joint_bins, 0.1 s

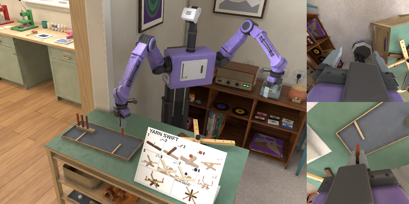R joints 150 23 -41 99 20 -51 26, 384 -569 183, 0 0 -100, -89 -46 0, 13. L joints 167 24 -8 104 -4 -71 38, 465 390 302, 0 0 -100, 34 -94 0, 94. Torso joints 804. Base. Camera 1639 -831 1075, -82 29 -50, 32 95 3

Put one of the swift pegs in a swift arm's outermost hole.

127 124 141 128 121 127 115 0 128 128 128 128 128 128 128 255 128 128 128 128
